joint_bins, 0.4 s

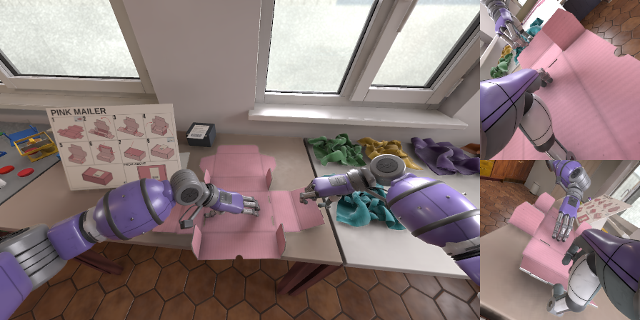R joints 50 49 -22 87 103 -80 -77, 455 -232 839, 2 26 -96, 6 96 26, 22, tips 16 21 105, 17 73 108, 6 43 74, -10 40 66. L joints 70 39 -66 107 65 -53 -34, 442 26 797, 19 0 -98, -5 100 -1, 96, tips 16 37 105, 21 -130 107, 4 -131 108, -12 -131 104. Torso joints 420. Base. Head 0 43. Camera 171 0 1306, 73 0 -68, 0 -100 0

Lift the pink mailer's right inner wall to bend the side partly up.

128 127 129 129 130 128 128 20 129 128 128 128 128 128 128 128 128 128 128 128 128 128 128 128 128 128 128 255 127 127 129 128 128 128 128 128 128 128 128 128 128 128 128 128 128 128
